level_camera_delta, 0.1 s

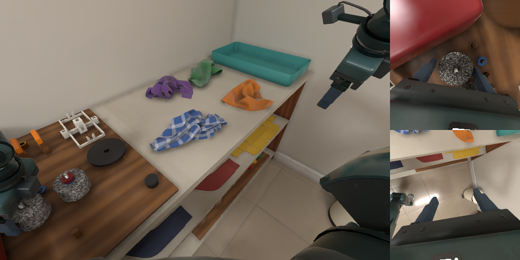R 312 204 372, 15 90 41, 65 -40 65, 84. L -393 420 201, -25 97 -2, -12 -1 99, 86. Base. Camera 1329, 0 66 75, 100 0 0

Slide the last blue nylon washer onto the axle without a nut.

R500500500 L500472501500498500500
